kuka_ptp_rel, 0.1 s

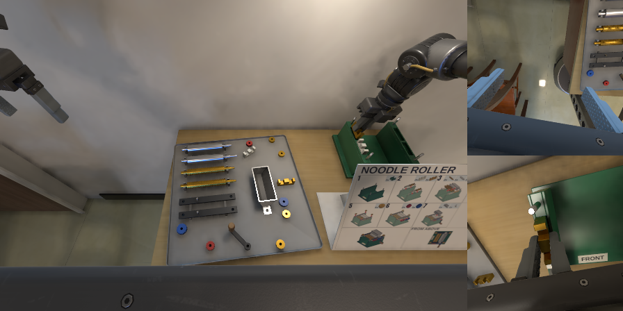R joints 97 42 -124 62 -61 24 115, 611 -464 134, 4 13 -99, -2 -99 -13, 14. L joints 150 51 -134 118 -80 33 136, 420 400 396, 0 0 -100, -17 -98 0, 110. Torso joints 809. Base. Head 0 56. Camera 122 -1 673, 57 0 -83, -1 -100 0

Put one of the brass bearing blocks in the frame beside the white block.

R: PTP_REL {A1 -0.06, A2 0.07, A3 0.02, A4 0.06, A5 0.05, A6 -0.06, A7 -0.01}
R: GRIP(0.2)
